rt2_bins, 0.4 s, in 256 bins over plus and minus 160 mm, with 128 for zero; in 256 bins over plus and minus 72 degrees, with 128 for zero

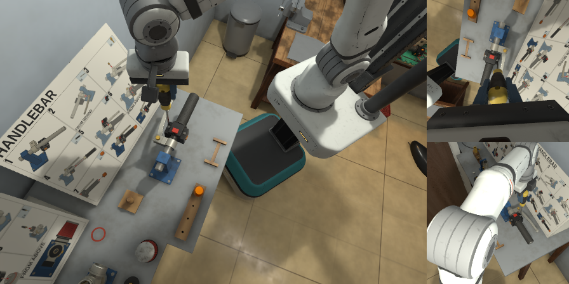R 572 -115 285, -5 -5 -100, 88 -48 -2, 31. Camera 685 174 745, -30 -26 -92, -85 52 13

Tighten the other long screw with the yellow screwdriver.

0 128 128 122 129 127 183 255
